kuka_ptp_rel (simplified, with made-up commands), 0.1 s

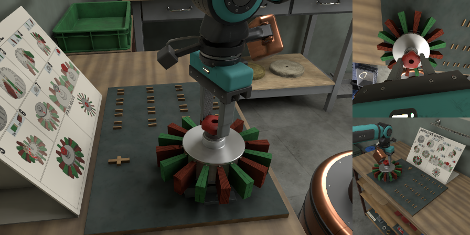R joints -19 7 94 0 78 171, 696 221 135, 1 0 -100, 47 -88 0, 44. Camera 755 647 441, 2 -82 -57, -100 -1 -1

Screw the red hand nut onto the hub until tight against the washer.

PTP_REL {A1 -0.12, A2 0.12, A3 -0.14, A4 -0.35, A5 0.37, A6 0.66}
GRIP(58.9)
